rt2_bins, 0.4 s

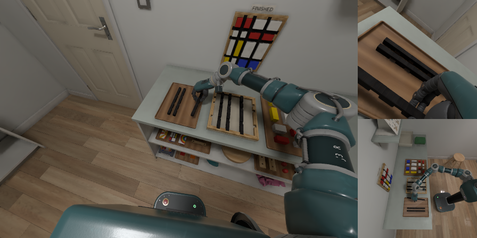R 634 -49 54, 0 -1 -100, 24 97 -1, 11, tips 15 34 124, 23 61 125, 6 60 125, -10 41 58, -21 41 53. Base. Camera 127 7 555, 58 7 -81, 12 -99 0

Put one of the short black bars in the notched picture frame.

0 136 78 137 128 127 42 255 128 128 128 128 128 128 128 128 128 127 129 128 128 129 127 128 128 128
